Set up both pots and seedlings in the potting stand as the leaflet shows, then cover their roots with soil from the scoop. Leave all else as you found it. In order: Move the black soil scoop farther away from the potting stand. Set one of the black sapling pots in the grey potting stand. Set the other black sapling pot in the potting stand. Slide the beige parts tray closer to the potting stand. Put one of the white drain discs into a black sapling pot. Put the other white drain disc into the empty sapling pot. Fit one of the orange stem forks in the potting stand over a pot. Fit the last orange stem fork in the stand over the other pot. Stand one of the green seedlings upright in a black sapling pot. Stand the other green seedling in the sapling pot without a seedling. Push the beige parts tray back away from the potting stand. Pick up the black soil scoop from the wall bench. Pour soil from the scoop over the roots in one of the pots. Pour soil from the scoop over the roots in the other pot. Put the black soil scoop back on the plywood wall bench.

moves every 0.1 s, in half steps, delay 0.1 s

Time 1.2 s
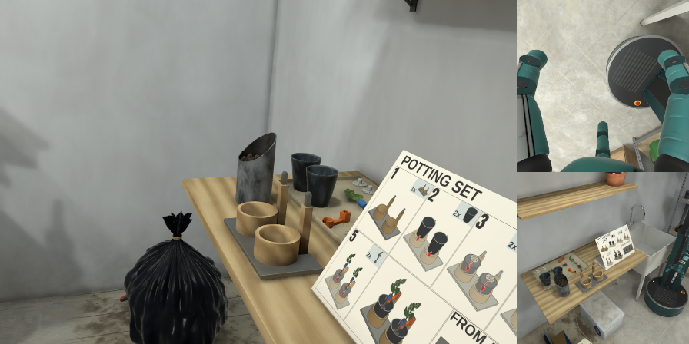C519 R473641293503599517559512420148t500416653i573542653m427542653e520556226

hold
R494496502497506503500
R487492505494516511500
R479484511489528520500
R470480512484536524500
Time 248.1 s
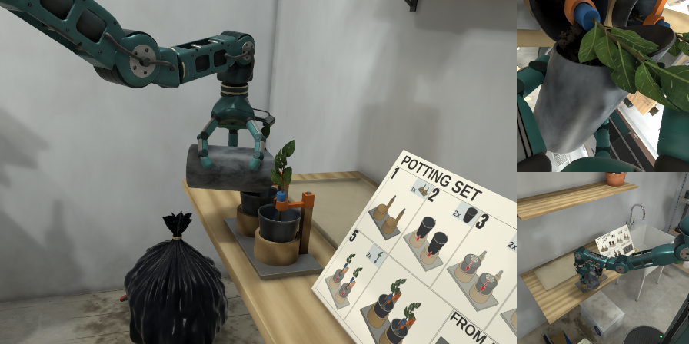C519 R493578488502582443497443418102t500426650i547527653m456525653e447524457

hold
hold
hold
hold
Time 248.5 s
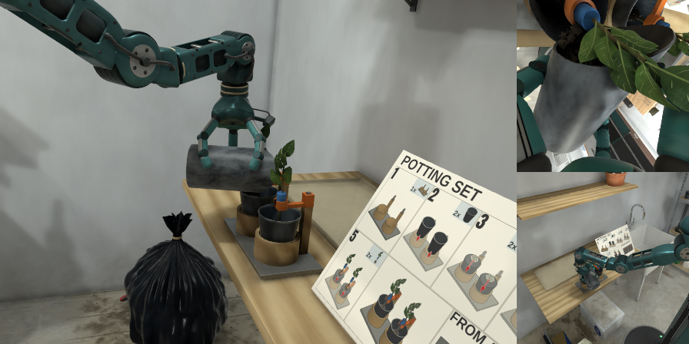C519 R493578488502582443497443418102t500426650i547527653m456525653e447524457

hold
hold
hold
hold
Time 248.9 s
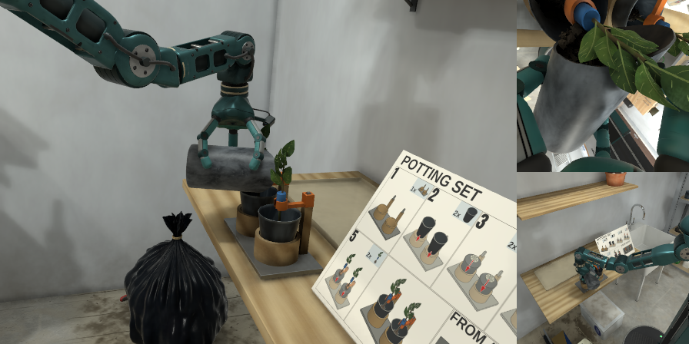C519 R493578488502582443497443418102t500426650i547527653m456525653e447524457

hold
hold
hold
hold
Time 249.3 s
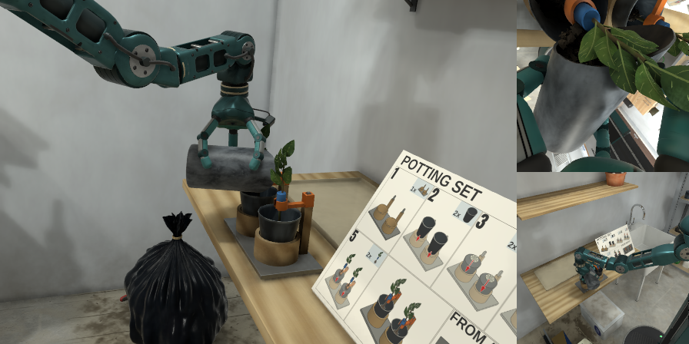C519 R493578488502582443497443418102t500426650i547527653m456525653e447524457

hold
hold
hold
hold
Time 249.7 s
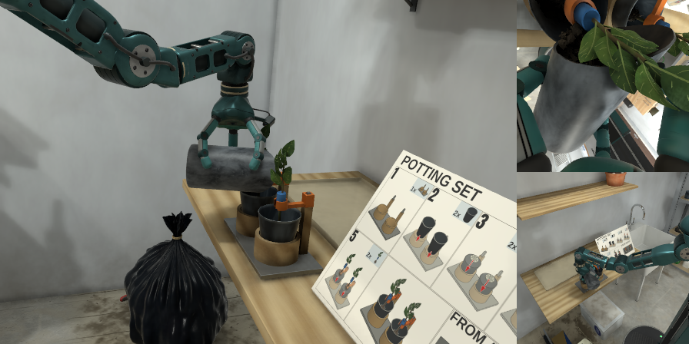C519 R493578488502582443497443418102t500426650i547527653m456525653e447524457

hold
hold
hold
hold
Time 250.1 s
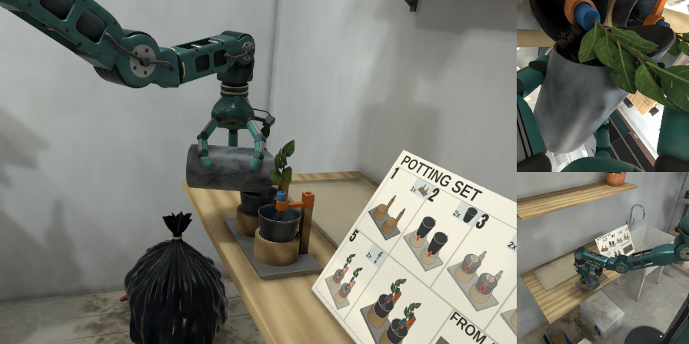C519 R493578488502582443497443418102t500426650i547527653m456525653e447524457

hold
hold
hold
hold
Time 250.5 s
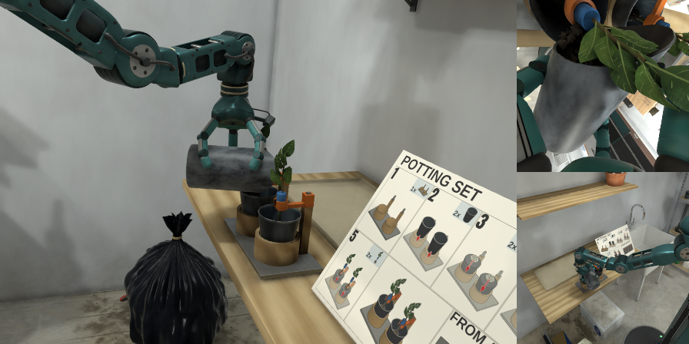C519 R493578488502582443497443418102t500426650i547527653m456525653e447524457

hold
hold
hold
hold
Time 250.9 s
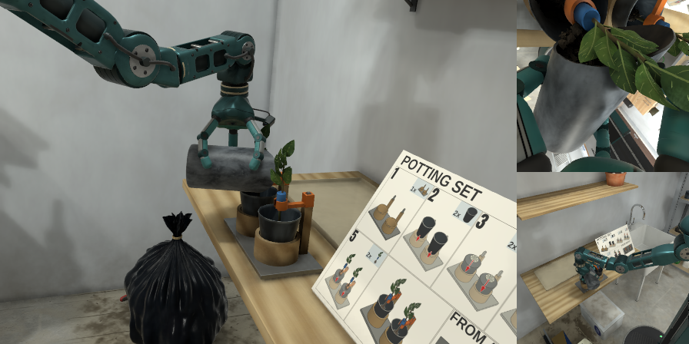C519 R493578488502582443497443418102t500426650i547527653m456525653e447524457

hold
hold
hold
hold
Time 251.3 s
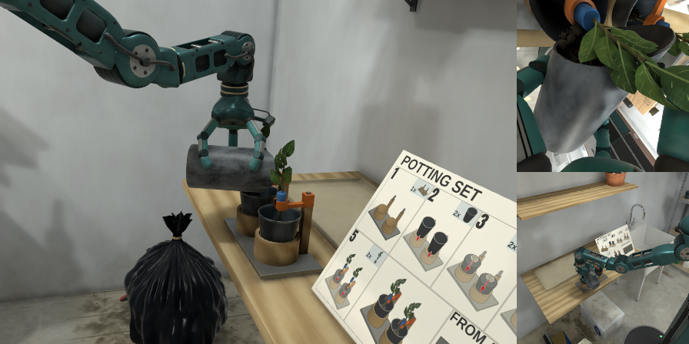C519 R493578488502582443497443418102t500426650i547527653m456525653e447524457

hold
hold
hold
hold
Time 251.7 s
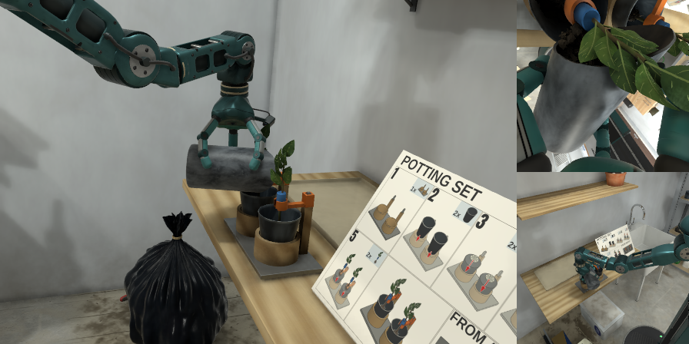C519 R493578488502582443497443418102t500426650i547527653m456525653e447524457

hold
hold
hold
hold
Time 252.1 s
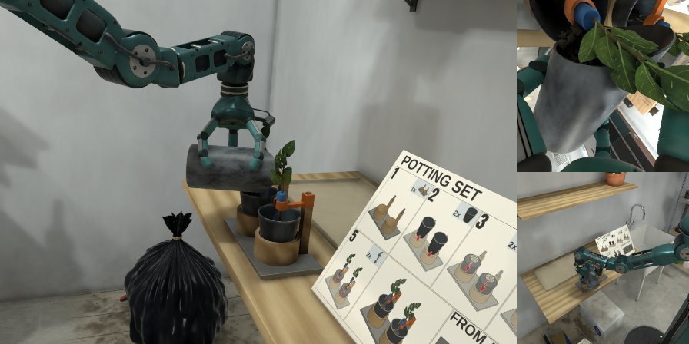C519 R493578488502582443497443418102t500426650i547527653m456525653e447524457

hold
hold
hold
hold
